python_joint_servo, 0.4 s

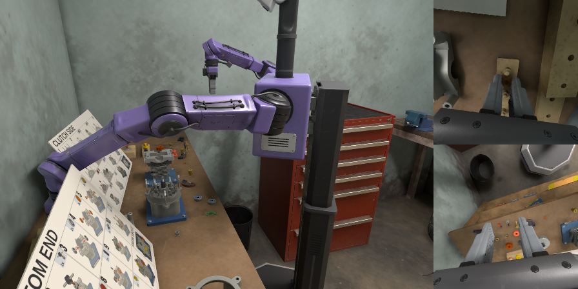R joints 122 73 84 112 -17 -141 73, 420 -329 318, 0 0 -100, -39 92 0, 42. L joints 105 41 27 52 -23 -71 -51, 589 499 26, 0 0 -100, 87 49 0, 16. Torso joints 785. Base. Camera 1 1001 534, 27 -90 -34, -96 -28 -1
right.servo_j([2.136, 1.278, 1.461, 1.955, -0.300, -2.454, 1.267])
right.gripper.move(0.042)
left.servo_j([1.831, 0.722, 0.464, 0.901, -0.403, -1.231, -0.883])
left.gripper.move(0.016)
torso.move(0.785)
base.move(0.000, 0.000, 0.000)

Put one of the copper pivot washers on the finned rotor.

right.servo_j([2.135, 1.278, 1.462, 1.955, -0.302, -2.452, 1.266])
left.servo_j([2.063, 0.777, 0.473, 0.998, -0.424, -1.440, -0.871])
left.gripper.move(0.013)
